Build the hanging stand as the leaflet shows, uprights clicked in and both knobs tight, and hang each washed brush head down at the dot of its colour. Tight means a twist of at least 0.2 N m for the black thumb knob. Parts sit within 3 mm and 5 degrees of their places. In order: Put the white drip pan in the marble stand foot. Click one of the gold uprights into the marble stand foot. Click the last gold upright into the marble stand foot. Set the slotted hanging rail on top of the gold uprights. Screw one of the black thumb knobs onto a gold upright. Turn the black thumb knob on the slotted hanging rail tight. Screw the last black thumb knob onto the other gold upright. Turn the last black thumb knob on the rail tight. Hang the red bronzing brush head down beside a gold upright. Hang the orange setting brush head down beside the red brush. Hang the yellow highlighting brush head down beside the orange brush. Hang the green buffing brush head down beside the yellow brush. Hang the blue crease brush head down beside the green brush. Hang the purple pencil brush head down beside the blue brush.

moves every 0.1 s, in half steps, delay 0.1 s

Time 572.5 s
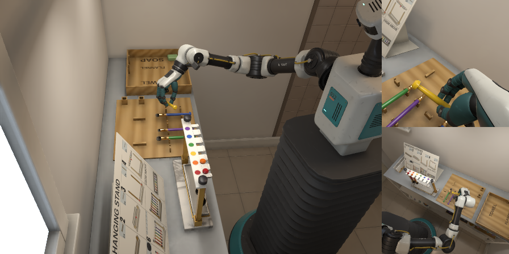C543 R494726522504595469410490457009t515534624i524557625m506557626r490543556l478542551e592698554

B495558477
B495562475
B495563474
B495563475
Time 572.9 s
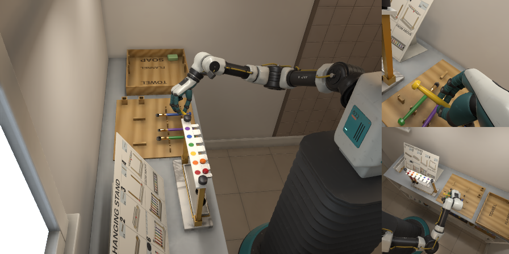C543 R509726508502595469407490464009t515534624i524557625m506557626r490543556l478542551e609698533

B495560477
B496554479
B496548481
B496539484
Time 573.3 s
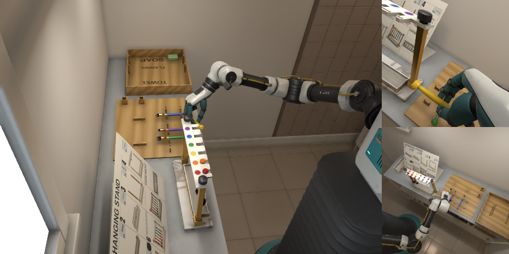C543 R521725494499595469405490470009t515534624i524557625m506557626r490543556l478542551e623698512

B497529488
B498519492
hold
hold
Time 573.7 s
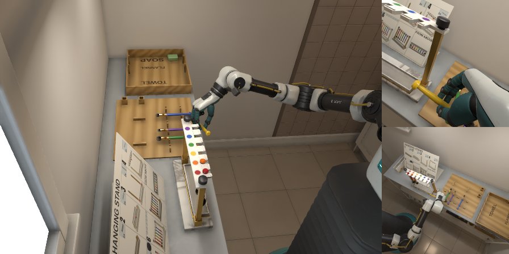C543 R526725489499595469404490472009t515534624i524557625m506557626r490543556l478542551e628698505

hold
hold
hold
hold
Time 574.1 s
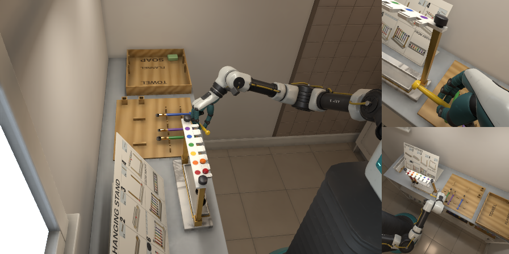C543 R526726490499595469404490472009t515534624i524557625m506557626r490543556l478542551e628698505

hold
hold
hold
R509490489496510501500
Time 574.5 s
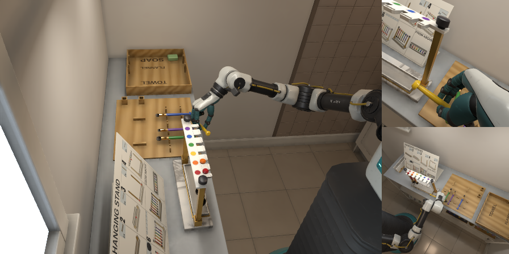C543 R526726489499595469404490472009t515534624i524557625m506557626r490543556l478542551e628698505

R515484476490522501500
R522484459480532503500
R525484445474540505500
R526488434468544507500
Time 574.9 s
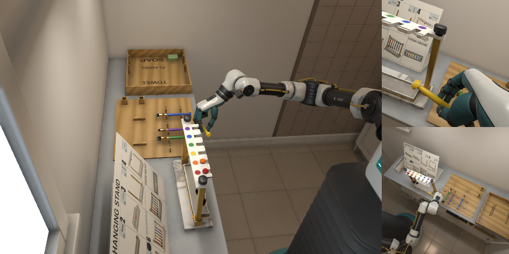C543 R529723481489590458401486496009t515534624i524557625m506557626r490543556l478542551e639693512

R523494426463542509500
R521498419458538512500
R519498415452536514500
R518496411448532516500
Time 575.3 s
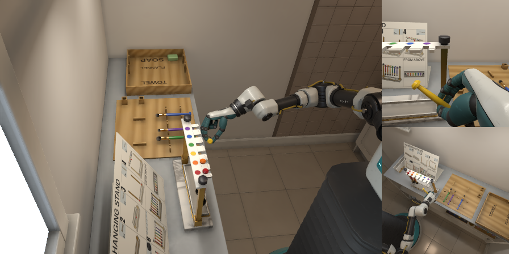C543 R533722464466572439406482530009t515534624i524557625m506557626r490543556l478542551e650702508

R518492411444526517500
R516488412440522516500
R514484413438516517500
R514476411436510518500
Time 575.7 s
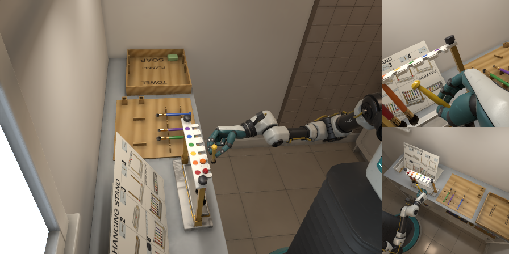C543 R536718444448535422415490552009t515534624i524557625m506557626r490543556l478542551e659727480

R510476425446506514500
R507480447461504509500
R505488471479500505500
hold
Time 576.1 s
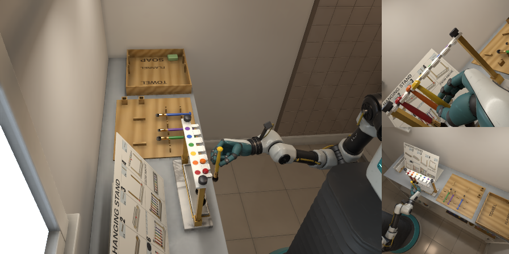C543 R538713432443506418418500557009t515534624i524557625m506557626r490543556l478542551e662736459

hold
hold
hold
hold
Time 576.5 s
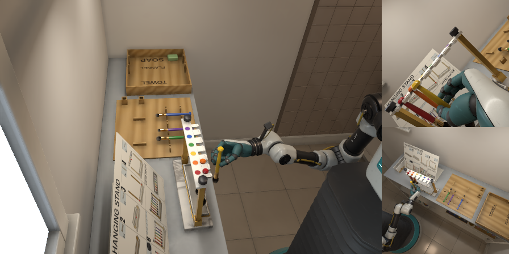C543 R538713432444506418417500556009t515534624i524557625m506557626r490543556l478542551e662736460

R499498496
R498498494
R499498496
hold
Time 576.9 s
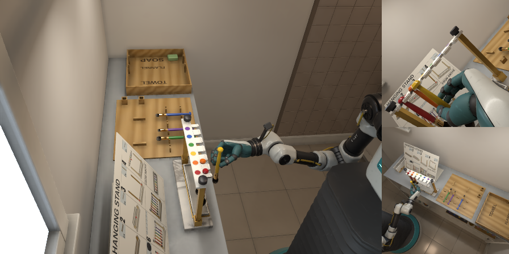C543 R537713432444506418417500556009t515534624i524557625m506557626r490543556l478542551e662736459

hold
R490498497
R479496494
R466496493502500499500
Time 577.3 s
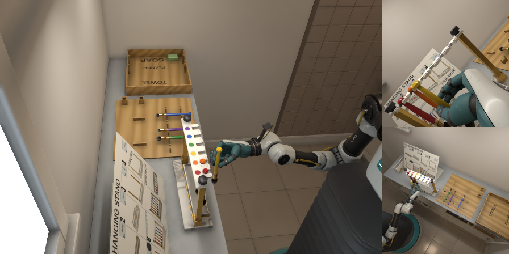C543 R535713431444506417417500556009t515534624i524557625m506557626r490543556l478542551e659736458

R456496494504500499500
R456496494
R461498492
R470498493
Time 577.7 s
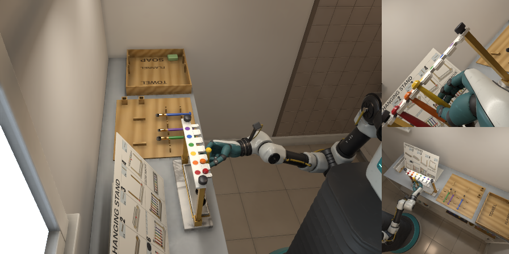C543 R526713430444507417417499556009t515534624i524557625m506557626r490543556l478542551e650736455

R477498493
R484498495
R490500497
R497502497
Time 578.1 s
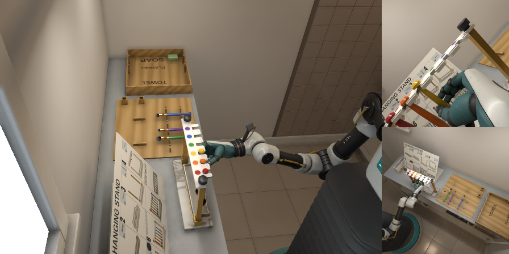C543 R522714430444507418417500556009t515534624i524557625m506557626r490543556l478542551e646736453

R499506498
R502504499
R502502499
hold
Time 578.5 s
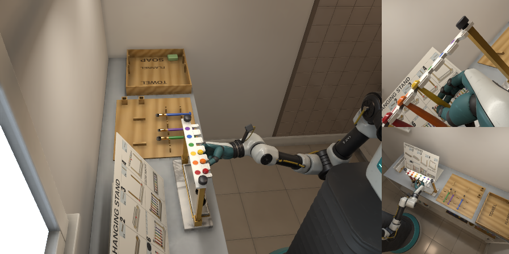C543 R522715430444507418417499556009t515534624i524557625m506557626r490543556l478542551e646736453

hold
Rt501508498i499496499m500495498
Rt500503499i500499499m500498499
Rt500499500i500501500m500501500
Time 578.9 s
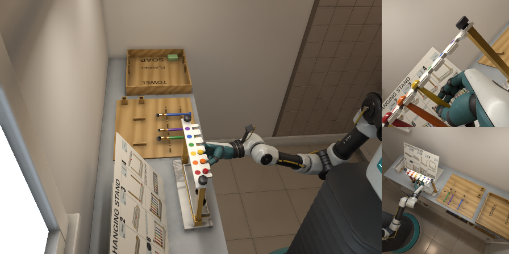C543 R521715430444507418417499556009t516533624i524557625m507558626r490543556l478542551e646736453

R501498497t500497500i500503500m500503500
Rt500495500i500505500m500505500
Rt499494500i500507500m500508500r500498504l501498502
Rt499498500i500505500m500505500r500499504l500499503
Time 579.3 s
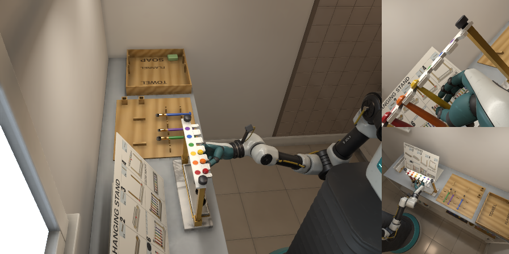C543 R521715430444507418417500556019t516528624i524563625m507563626r490542557l478542551e646736453

Rr500498507l501498506
Rl500499503
Rr500500504l501498503
R504496499r500500502l500499503
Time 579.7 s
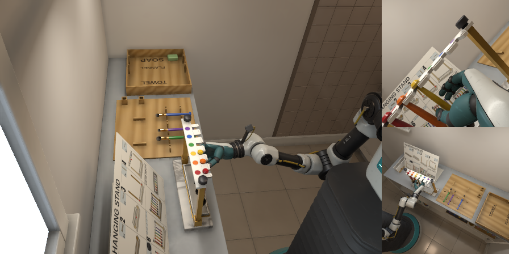C543 R522715430444507418417500556022t515528624i524565625m507566626r490540563l478539556e646736453

R509496501r500500502
R515496507r500500502
R532496519
R546500531504500499500t500498500i500502500m500501500r500500501
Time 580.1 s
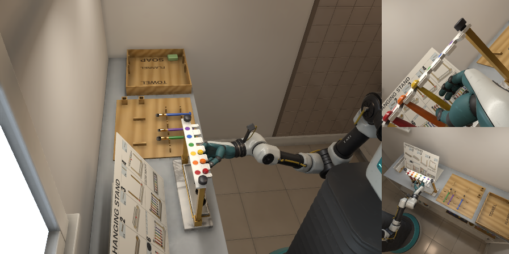C543 R525715432444507418417500556022t515528624i524565625m507566626r490541566l478539559e650736457

R545504546516492497500
R536508555527482493500t500499500
R523514560539476491500
R510522560545470491500
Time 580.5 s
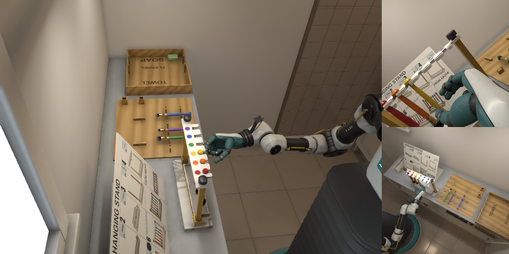C543 R533718444454526415412494546025t515527624i524567625m507566626r490540566l478539559e656725485

R503526558547468490500
R504528562548466492500
R508530565549462494500
R511530568551460495500
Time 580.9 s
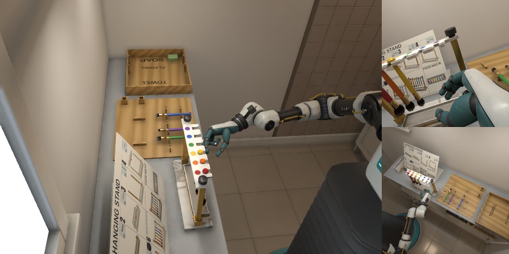C543 R535727458478558421402487518025t515527624i524567625m507567626r490540566l478539559e649701509

R515528573552458499500
R519528574551454501500
R521526580552450503500
R526526588556446502500
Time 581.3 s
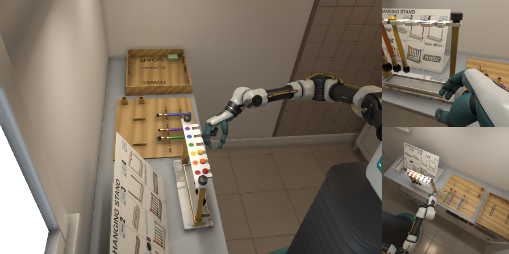C543 R540735476500584446403487480025t515527624i524567625m507567626r490540566l478539559e643689514

R528520594558444503500
R527514592556444504500
R525508593554444503500
R522500594553444501500
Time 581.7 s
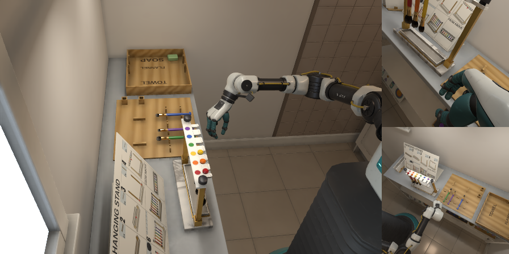C543 R546739499512599488421502439025t515527624i524567625m507567626r490540566l478539559e637689513

R516490590551444500500
R510484583544446498500
R503482564533456497500
R497484541523470499500
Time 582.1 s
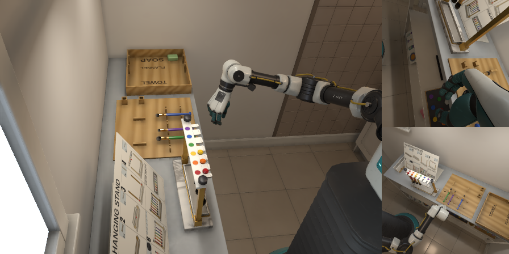C543 R548737518510597523449525418025t515527624i524567625m507567626r490540566l478539559e629692509

R498490518513484500500
hold
hold
R501496497
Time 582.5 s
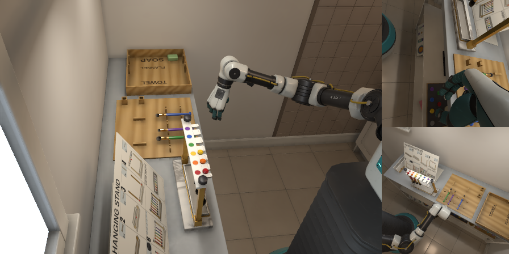C543 R547736521509595529455529416025t515527624i524567625m507567626r490540566l478539559e627693508

hold
B499498503
B496494510
B493489518
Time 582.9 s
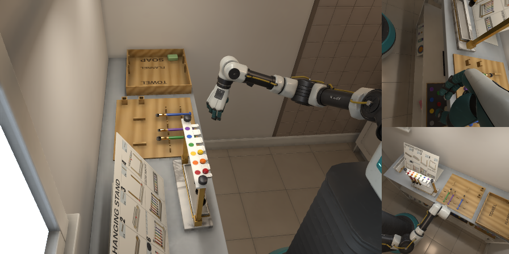C543 R546736520508595529456530415025t515527624i524567625m507567626r490540566l478539559e626693508

B491484525
B488479532
B486475538
B485472544
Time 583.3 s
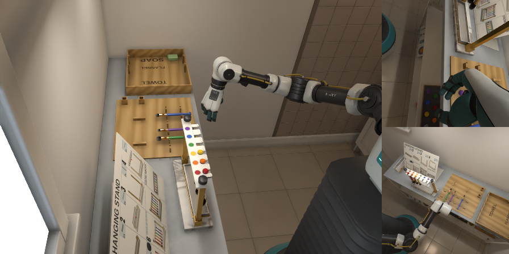C543 R540736519506595529463529412025t515527624i524567625m507567626r490540566l478539559e621693511

B483469548
R502496498 B482466551
B481464554
B481464555
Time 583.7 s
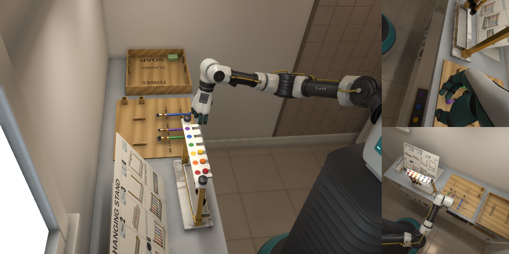C543 R527736512501595530478529407025t515527624i524567625m507567626r490540566l478539559e607693520

B481464556
B481465555
B482466552
B483468550
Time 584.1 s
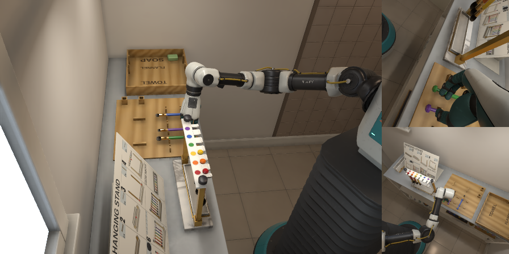C543 R515736504496595530494529405025t515527624i524567625m507567626r490540566l478539559e593693524

B484471546
B485474541
B487477535
B490482528
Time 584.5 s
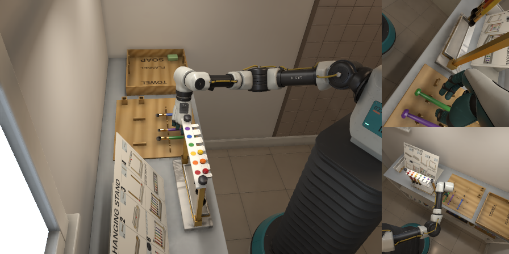C543 R507736496492595529507529405025t515527624i524567625m507567626r490540566l478539559e582693527

B492486521
B495491514
B498496507
hold
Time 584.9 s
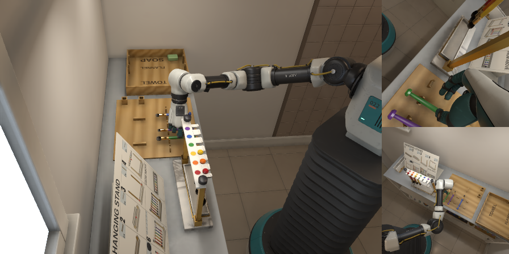C543 R504736493491595528511529405025t515527624i524567625m507567626r490540566l478539559e577693527

hold
hold
hold
R501508504
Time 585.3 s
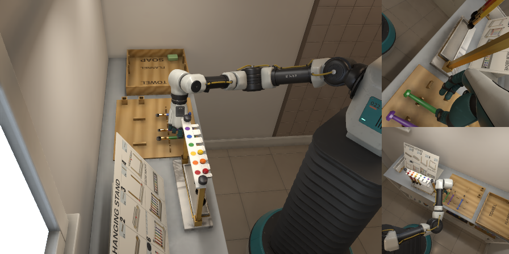C543 R504736493491595528511529405025t515527624i524567625m507567626r490540566l478539559e577693527

R502520509
R501536513
R498544514500498500500
R499542512
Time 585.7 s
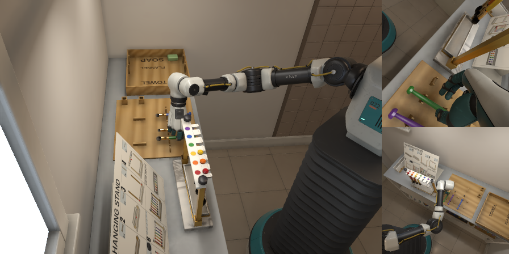C543 R504743495491596528511529405025t515527624i524567625m507567626r490540566l478539559e578695526

R499532510
R502520507
R503510503
R503502503
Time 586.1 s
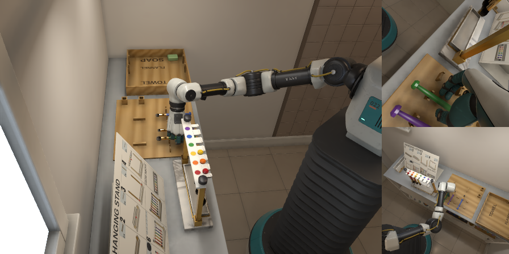C543 R503749497491596528512529405025t515527624i524567625m507567626r490540566l478539559e579697524

R502498501
hold
hold
hold
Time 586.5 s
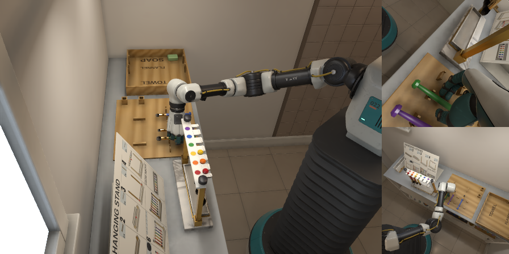C543 R503750497491595528512529405025t515527624i524567625m507567626r490540566l478539559e579697524

hold
R504494501
hold
R504494501
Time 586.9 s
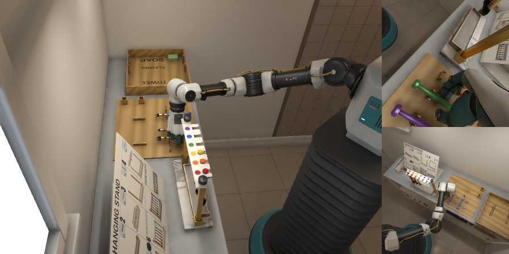C543 R503749497491595528512529405025t515527624i524567625m507567626r490540566l478539559e579697524

hold
hold
hold
R502498499t500503500i499499500m499497499
